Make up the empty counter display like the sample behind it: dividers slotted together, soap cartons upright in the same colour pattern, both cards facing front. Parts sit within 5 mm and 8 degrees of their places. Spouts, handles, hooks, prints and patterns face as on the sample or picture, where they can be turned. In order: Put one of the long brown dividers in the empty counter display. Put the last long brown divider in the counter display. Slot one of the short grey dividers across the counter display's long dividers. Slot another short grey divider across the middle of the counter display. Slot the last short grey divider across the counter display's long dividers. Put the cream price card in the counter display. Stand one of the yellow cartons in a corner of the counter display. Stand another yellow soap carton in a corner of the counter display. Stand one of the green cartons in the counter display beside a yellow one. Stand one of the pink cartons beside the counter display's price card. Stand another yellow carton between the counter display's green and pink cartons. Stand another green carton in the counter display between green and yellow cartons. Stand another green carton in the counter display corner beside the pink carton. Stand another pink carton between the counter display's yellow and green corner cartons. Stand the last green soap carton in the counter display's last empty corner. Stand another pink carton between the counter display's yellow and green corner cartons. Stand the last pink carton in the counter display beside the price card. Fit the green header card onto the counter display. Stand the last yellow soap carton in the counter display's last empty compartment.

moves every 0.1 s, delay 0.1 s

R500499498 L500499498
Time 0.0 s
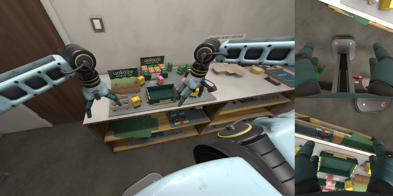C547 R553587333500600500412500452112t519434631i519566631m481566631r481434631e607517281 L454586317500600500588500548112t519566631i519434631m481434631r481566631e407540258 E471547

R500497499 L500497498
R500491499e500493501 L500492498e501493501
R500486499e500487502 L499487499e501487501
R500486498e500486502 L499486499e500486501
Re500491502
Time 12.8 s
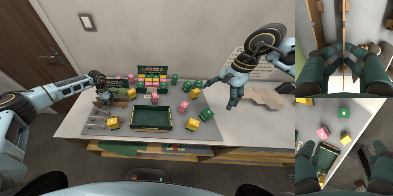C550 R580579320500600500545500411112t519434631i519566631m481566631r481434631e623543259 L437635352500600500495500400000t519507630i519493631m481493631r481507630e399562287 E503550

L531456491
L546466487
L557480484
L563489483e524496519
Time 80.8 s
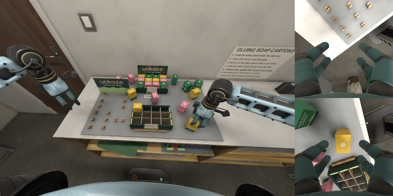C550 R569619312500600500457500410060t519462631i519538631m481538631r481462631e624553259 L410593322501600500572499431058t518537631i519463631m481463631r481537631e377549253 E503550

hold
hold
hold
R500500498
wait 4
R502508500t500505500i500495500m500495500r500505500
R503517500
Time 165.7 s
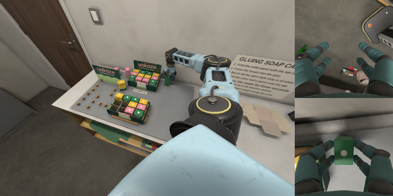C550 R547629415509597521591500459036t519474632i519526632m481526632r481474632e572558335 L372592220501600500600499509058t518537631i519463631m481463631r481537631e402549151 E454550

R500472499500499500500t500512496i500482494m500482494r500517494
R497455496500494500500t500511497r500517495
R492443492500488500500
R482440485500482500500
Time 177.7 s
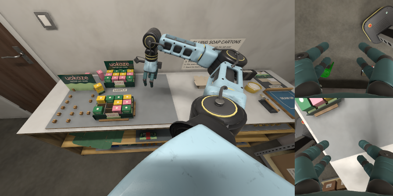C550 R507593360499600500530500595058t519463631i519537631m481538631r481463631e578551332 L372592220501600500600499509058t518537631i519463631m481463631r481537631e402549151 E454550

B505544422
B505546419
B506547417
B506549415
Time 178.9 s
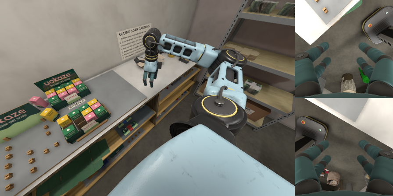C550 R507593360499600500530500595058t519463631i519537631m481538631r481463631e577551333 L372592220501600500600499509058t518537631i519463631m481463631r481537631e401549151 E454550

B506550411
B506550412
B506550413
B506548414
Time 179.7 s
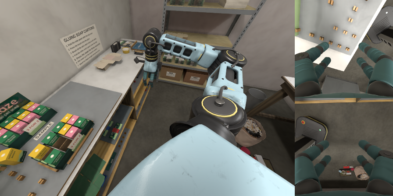C550 R508593360500600500530500595058t519463631i519537631m481538631r481463631e578551333 L372593220501600500600499509058t518537631i519463631m481463631r481537631e402549151 E454550

B505541428
B504539432
B503536436
B503534440
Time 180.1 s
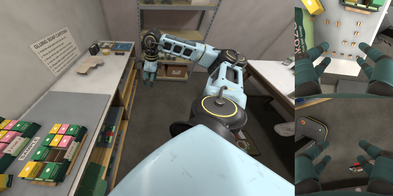C550 R508593360500600500530500595058t519463631i519537631m481538631r481463631e578551333 L372593220501600500600499509058t518537631i519463631m481463631r481537631e402549151 E454550

B503532444
B503529449
B502526454
B502524458
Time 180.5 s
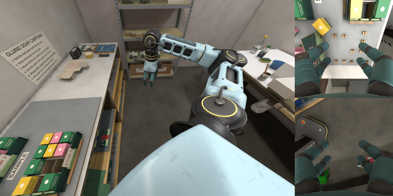C550 R508593360500600500530500595058t519463631i519537631m481538631r481463631e578551333 L372592220501600500600499509058t518537631i519463631m481463631r481537631e402549151 E454550

B501522463
B501518468
B501515473
B501512479
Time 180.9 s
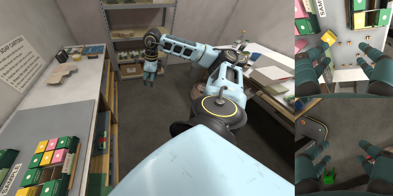C550 R508593360500600500530500595058t519463631i519537631m481538631r481463631e578551333 L372593220501600500600499509058t518537631i519463631m481463631r481537631e402549151 E454550

B500509484
B500506490
hold
hold
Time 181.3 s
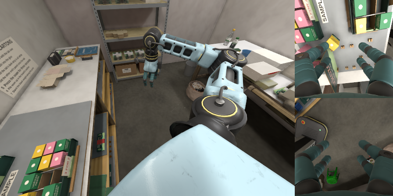C550 R508593360500600500530500595058t519463631i519537631m481538631r481463631e578551332 L372593220501600500600499509058t518537631i519463631m481463631r481537631e402549151 E454550

hold
hold
hold
hold
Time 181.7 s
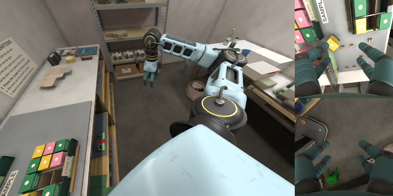C550 R508593360500600500530500595058t519463631i519537631m481538631r481463631e578551332 L372592220501600500600499509058t518537631i519463631m481463631r481537631e402549151 E454550

E504500
E519500
E545500
E577500
E609500
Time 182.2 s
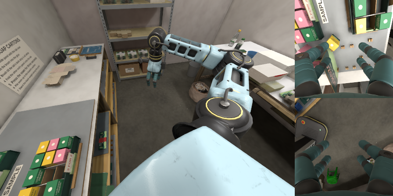C550 R516593360500600500536500593058t519463631i519537631m481538631r481463631e584551327 L371592228501600500600499503058t518537631i519463631m481463631r481537631e397549157 E458550

E635500
E654500
E664500
E666500
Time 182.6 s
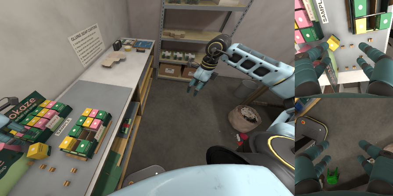C550 R577593337500600500577500564058t519463631i519537631m481538631r481463631e621551276 L387592292501600500589499455058t518537631i519463631m481463631r481537631e375549217 E486550

E659500
E643500
E619500
E588500
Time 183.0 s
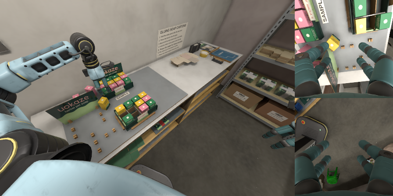C550 R628593267500600500600500503058t519463631i519537631m481538631r481463631e625551192 L451592350500600500541499409058t518537631i519463631m481463631r481537631e395549299 E525550

E554500
hold
hold
hold
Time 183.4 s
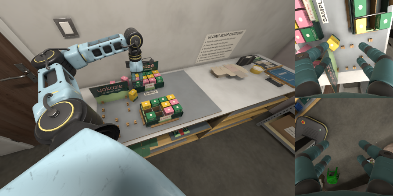C550 R634593228500600500596500472058t519463631i519537631m481538631r481463631e608551157 L490592360500600499512499401058t518537631i519463631m481463631r481537631e421549328 E542550

hold
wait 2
L490494505500494500500t500501500m500499500r500501500
L480489512500488500500
L469489519500482500500
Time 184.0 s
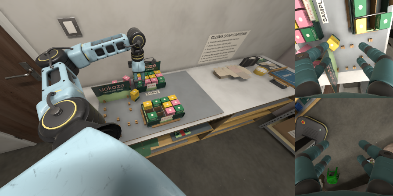C550 R634593227500600500596500471058t519463631i519537631m481538631r481463631e607551156 L491592360500600499512499401058t518537631i519463631m481463631r481537631e422549328 E543550

L462493524500478500500
L460497526500476500500
L459499526500475500500
L460499526501475501500
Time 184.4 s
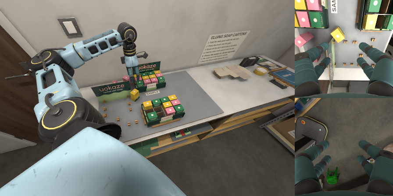C550 R634593227500600500596500471058t519463631i519537631m481538631r481463631e607551156 L480589367501600499534499406059t518538631i519463631m481462631r481538631e418549325 E543550

L461499525501475501500
L462499524501475501500
L463500524501475500500
L463500523500475500500
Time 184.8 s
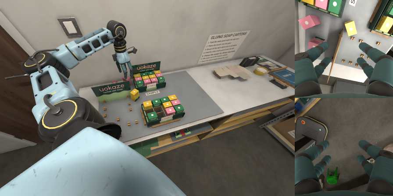C550 R634593227500600500596500471058t519463631i519537631m481538631r481463631e607551156 L468589376500600499559499419059t518538631i519463631m481462631r481538631e415550322 E543550

L463500523500476500500
L464500523500476501500
L464501523501475501500
L465504523501475501500
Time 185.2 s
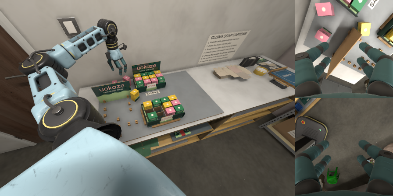C550 R634593227500600500596500471058t519463631i519537631m481538631r481463631e607551156 L456590384501600499579499438059t518538631i519463631m481462631r481538631e414550322 E543550

L465509522501475501500
L467516521501475501500
L470523519501475501500
L476531515501475500500
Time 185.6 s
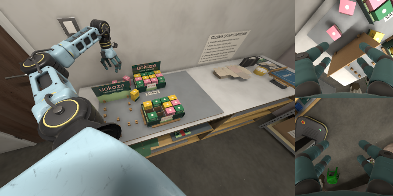C550 R634593227500600500596500471058t519463631i519537631m481538631r481463631e607551156 L445592391500600499593499463059t518538631i519463631m481462631r481538631e415550322 E543550

L481538511501475500500
L488544507500475500500
L493547504501476501500
L497547501500478501500
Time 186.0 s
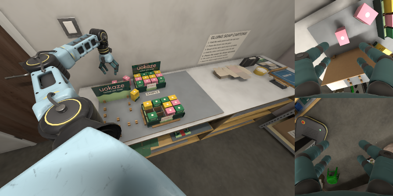C550 R634593227500600500596500471058t519463631i519537631m481538631r481463631e607551156 L438604396501600500600499490059t518538631i519463631m481462631r481538631e416550323 E543550

L499544499501481500500
L499530498501487500500
L499516499
hold
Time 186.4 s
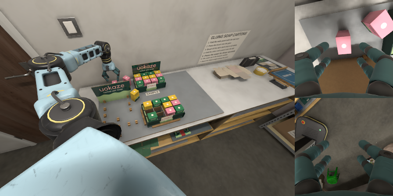C550 R634593227500600500596500471058t519463631i519537631m481538631r481463631e607551156 L437618397500600500599500513059t518538631i519463631m481462631r481538631e416552324 E543550

hold
hold
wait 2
L500499498
L501499498
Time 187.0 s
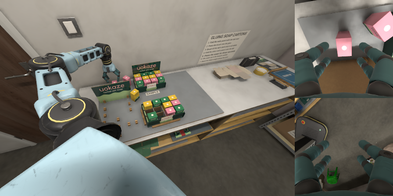C550 R634593227500600500596500471058t519463631i519537631m481538631r481463631e607551156 L437620397500600500599500515059t518538631i519463631m481462631r481538631e416552324 E543550

hold
hold
hold
L500506499500497500500t500495500i500505500m500505500r500495500
L500513498500494499500
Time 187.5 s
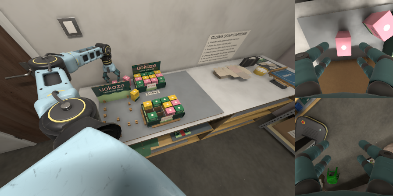C550 R634593227500600500596500471058t519463631i519537631m481538631r481463631e607551156 L437620396500600500599500515059t518538631i519463631m481462631r481538631e416552324 E543550

L500518498499493499500t500495500i500505500m500505500r500495500
L499518498t500495500i500505500m500505500r500495500
L500515499500497500500t500495500i500505500m500505500r500495500
L500511499t500495500i500505500m500505500r500495500
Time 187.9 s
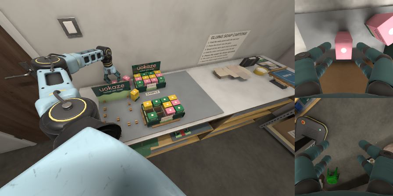C550 R634593227500600500596500471058t519463631i519537631m481538631r481463631e607551156 L437624396501600499598500521048t518532631i519468631m481467631r481533631e417552324 E543550

L500506499t500495500i500505500m500505500r500495500
Lt500495500i500505500m500505500r500495500
Lt500495500i500505500m500505500r500495500
Lt500501500i500501500m500505500r500495500
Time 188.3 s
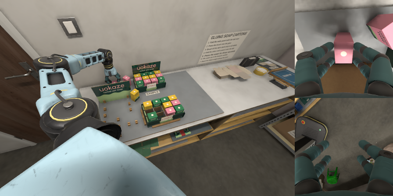C550 R634593227500600500596500471058t519463631i519537631m481538631r481463631e607551156 L437627396500600500598500522037t518526631i519473631m481473631r481527631e418553325 E543550

Lt500498499i500504499m500504499r500496499
L499496500t500493498i500511497m500510497r500490497
L499486500t500488497i500517495m500516495r500484495
L500473499500502500500t500488497i500517495m500517495r500483495
L500456498500506500500
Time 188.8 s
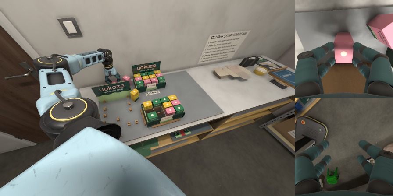C550 R634593226500600500596500471058t519463631i519537631m481538631r481463631e607551155 L437627396500600500598500522034t518525631i519474631m481475631r481525631e418553325 E543550

L501442498500511500500i500517495
L500432498500515500500
L501429498500518500500
L505428495500520500500
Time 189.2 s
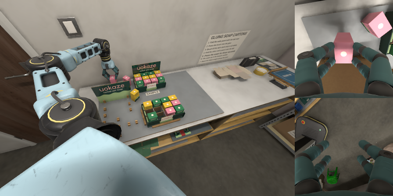C550 R634593226500600500596500471058t519463631i519537631m481538631r481463631e607551156 L437611396500600500599500513034t518524631i519474631m481475631r481525631e416551323 E543550

L510431490500521500500
L520437480500521500500
L530446471500522500500
L539460462500522500500
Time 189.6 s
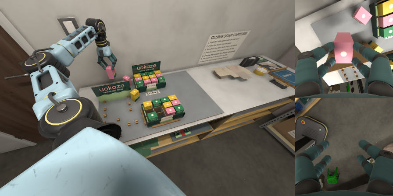C550 R634593226500600500596500471058t519463631i519537631m481538631r481463631e607551155 L440589394500600500600500490034t518524631i519474631m481475631r481525631e416549323 E543550

L546473456499523500500
L550486452499523500500
L553494450499524500500
L554498450499524500500
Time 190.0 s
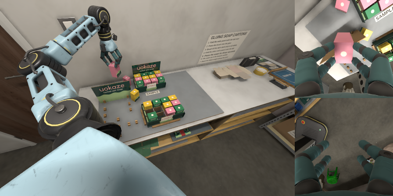C550 R634593227500600500596500471058t519463631i519537631m481538631r481463631e607551156 L454578382500600501594500466034t518524631i519474631m481475631r481525631e414548321 E543550

L554499449499523500500
L554499449499523500500
L553500449499523499500
L553500450499523499500
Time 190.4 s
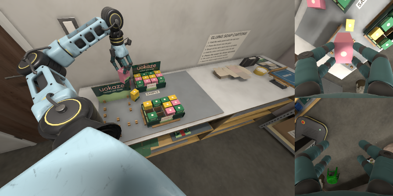C550 R634593227500600500596500471058t519463631i519537631m481538631r481463631e607551156 L471578366499600501582501443034t518524631i519474631m481475631r481525631e414548321 E543550

L553500450499523499500
L554501450498523499500e526499520
L553504450498523499500e531497521
L550514452499522499500e531497521
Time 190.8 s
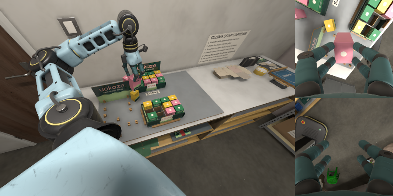C550 R634593227500600500596500471058t519463631i519537631m481538631r481463631e607551156 L488578351499600501565501424034t518524631i519474631m481475631r481525631e420548326 E543550

L545526456499521500500
L536542465499520500500
L525553474499519499500
L514555484499516499500
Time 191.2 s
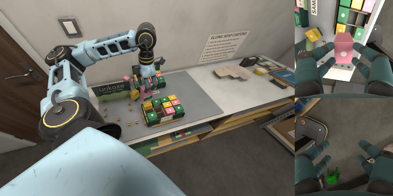C550 R633593227500600500596500471058t519463631i519537631m481538631r481463631e607551156 L503585337499600501545501411034t518524631i519474631m481475631r481525631e429548333 E543550

L506549491499513499500
L501533495
L500518498500505499500
L499506498500502499500
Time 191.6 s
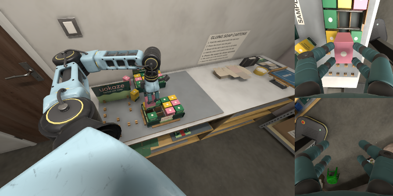C550 R633593226500600500596500471058t519463631i519537631m481538631r481463631e607551155 L506601333499600500531500405034t518524631i519474631m481475631r481525631e430552334 E543550

hold
hold
L500499499
L499502500
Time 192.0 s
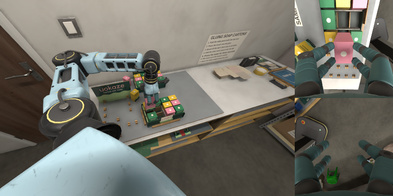C550 R634593226500600500596500471058t519463631i519537631m481538631r481463631e607551156 L506603333500600500529500404034t518524631i519474631m481475631r481525631e430552333 E543550

L498506501499501498500
L496513501498501496500
L494518502496501493500
L493521503495500492500
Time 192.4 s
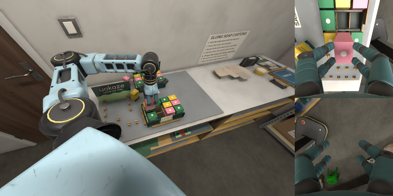C550 R633593226500600500596500471058t519463631i519537631m481538631r481463631e607551156 L506606334502600499528498404034t518524631i519474631m481475631r481525631e429553333 E543550

L492521504494500491500
L493517503495500493500
L496512502497500495500
L496507501
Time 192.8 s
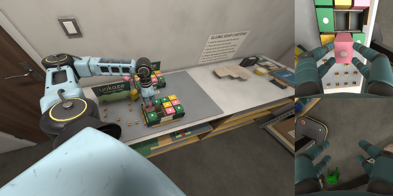C550 R634593226500600500596500471058t519463631i519537631m481538631r481463631e607551156 L504613335511599492528490404034t518524631i519474631m481475631r481525631e423553329 E543550

L495504501
L496504500501500501500
L500506498503500504500
L505510496505500507500
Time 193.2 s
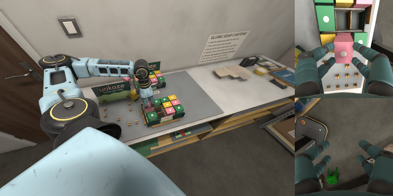C550 R634593227500600500596500471058t519463631i519537631m481538631r481463631e607551156 L503615335512599492528489405034t518524631i519474631m481475631r481525631e421553328 E543550

L508514494506500509500
L508517494506500508500
L506518495505500506500
L503516497503500504500
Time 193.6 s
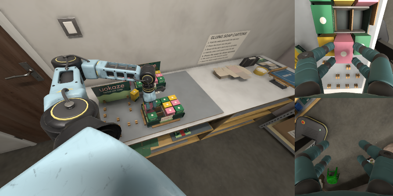C550 R634593227500600500596500471058t519463631i519537631m481538631r481463631e607551156 L505620334503600498528497404034t518524631i519474631m481475631r481525631e427555332 E543550

L501512498
L500507499
hold
hold
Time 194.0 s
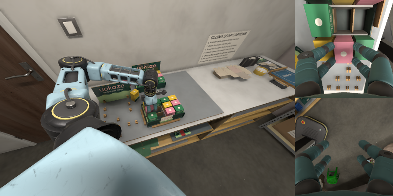C550 R634593226500600500596500471058t519463631i519537631m481538631r481463631e607551156 L506624333500600500528500404034t518524631i519474631m481475631r481525631e430557333 E543550

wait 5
L498499499
hold
hold
hold
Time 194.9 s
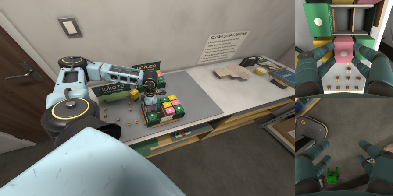C550 R634593227500600500596500471058t519463631i519537631m481538631r481463631e607551156 L506624333500600500528500404034t518524631i519474631m481475631r481525631e430557333 E543550

hold
L499500500t500495499i500509498m500509498r500492498
Lt500501500i500501500m500501500r500501500
Lt500502500i500498500m500498500r500502500
Lt500504500i500496500m500495500r500504500
Lt500510500i500489500m500489500r500509500
